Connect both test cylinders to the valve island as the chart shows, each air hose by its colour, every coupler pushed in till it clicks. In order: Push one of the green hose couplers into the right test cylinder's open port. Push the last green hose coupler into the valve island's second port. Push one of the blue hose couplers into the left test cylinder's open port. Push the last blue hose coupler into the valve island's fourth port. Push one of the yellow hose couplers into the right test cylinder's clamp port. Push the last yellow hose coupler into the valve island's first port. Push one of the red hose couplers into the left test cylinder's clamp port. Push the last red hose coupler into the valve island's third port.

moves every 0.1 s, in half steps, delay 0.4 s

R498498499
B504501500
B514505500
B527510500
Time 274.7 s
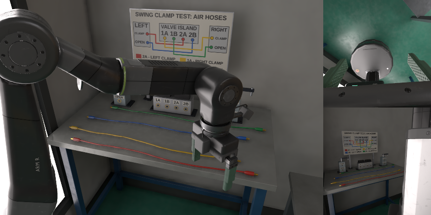C530 R530619372500600500551500414110e445530352

B540514500
B549517500
R503502503 B554518500
B556519500
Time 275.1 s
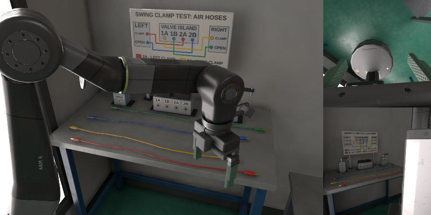C530 R533619376500600500551500414110e449530356

B554519500
B548517500
B539513500
B528509500
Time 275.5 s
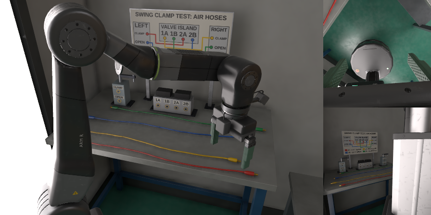C530 R550619395500600500551500414110e465530375

B515505500
hold
hold
hold
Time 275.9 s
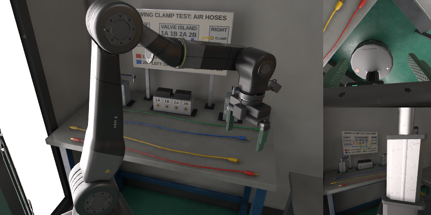C530 R562619410500600500551500414110e477530389

hold
hold
hold
R499500502
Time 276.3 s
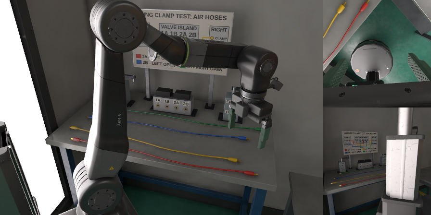C530 R562619410500600500551500414110e477530390

R506508517501502498500
R513516536501504498492
R521524554504508495500
R528530568506514491483
R532536580506518490500
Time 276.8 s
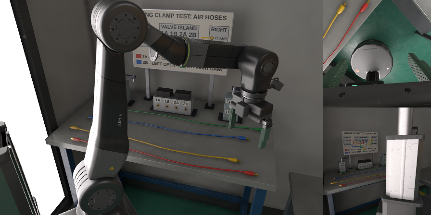C530 R563619411500600500551500414110e478530390

R537540589506520490483
R538542593507522488500
R539542594508522486491
R539540594508522486500
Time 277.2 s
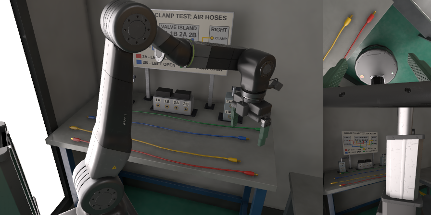C530 R568625424504600502544500410094e485533397

R539540594508522486491
R538542593506520485500
R538544591505520487492
R541544590503522486500
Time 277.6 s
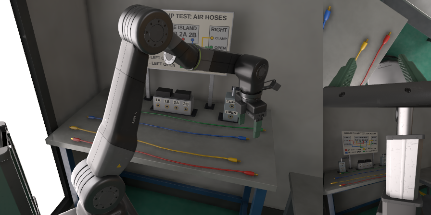C530 R577635444514599505529501404076e494538408

R542546588504522484491
R542548588504522484500
R541550586503522486492
R540550581502520486500
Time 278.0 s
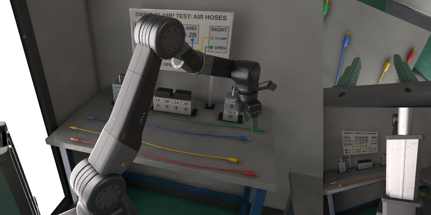C530 R586644465524597506513503401059e501547422

R541548575502518486495
R536544565501516487500
R531538551502514490500
R523528538500508494500
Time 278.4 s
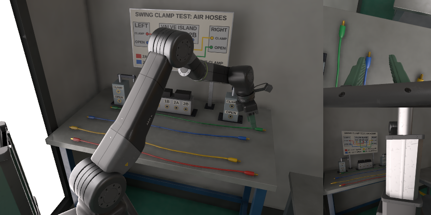C530 R595656484534594502497504400042e508561437

R517520526502504496500
R508510512
R503502503501500498503
R499498497
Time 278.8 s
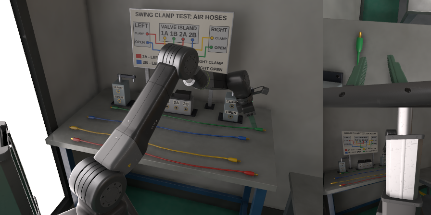C530 R602665498541591498485505401037e513574447

hold
R499498497500500500496
hold
hold
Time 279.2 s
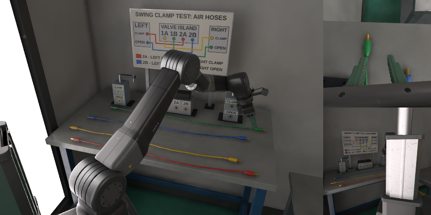C530 R604667500543590498485505401038e514577448

hold
hold
R500496496
hold
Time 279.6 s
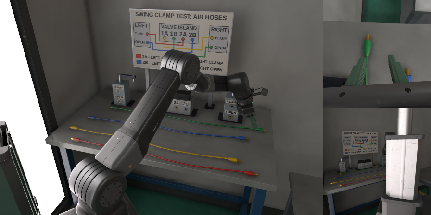C530 R604667500543590498485505401036e514577448

R500496496
hold
hold
R510506506500500500503
R520516515500500500495
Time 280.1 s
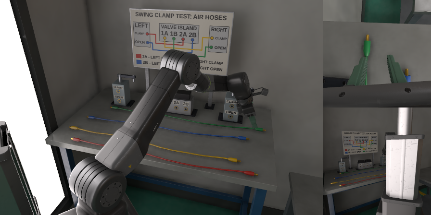C530 R604667500543590498485505401036e514576448

R527524520
R527526518
R524526510500502500500
R517526505
R513520501
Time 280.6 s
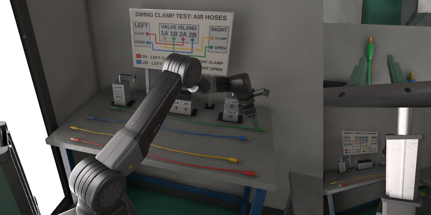C530 R608670503542591498484505401039e517583451

R507516499
hold
hold
R499498497
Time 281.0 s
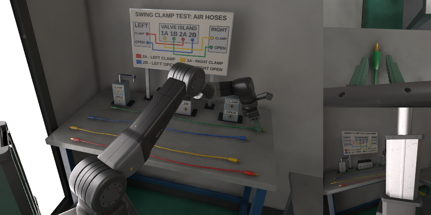C530 R612676505542591497484504401031e520590453

R499498497503500499469
hold
R501498498500500500500
hold
hold
